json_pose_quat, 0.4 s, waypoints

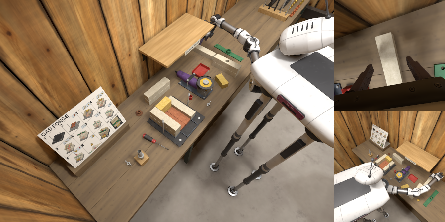R 939 -115 116, 20 23 -95, 32 -93 -15, 81. Base. Camera -152 871 1252, 47 -26 -85, -50 -86 -1
{"arm": {"position": [0.939, -0.115, 0.116], "rotation": [0.098, -0.976, -0.155, -0.116], "gripper": 0.081}, "base": [0.000, 0.000, 0.000]}

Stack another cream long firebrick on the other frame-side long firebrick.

{"arm": {"position": [0.908, -0.113, 0.055], "rotation": [0.097, -0.976, -0.162, -0.109]}}
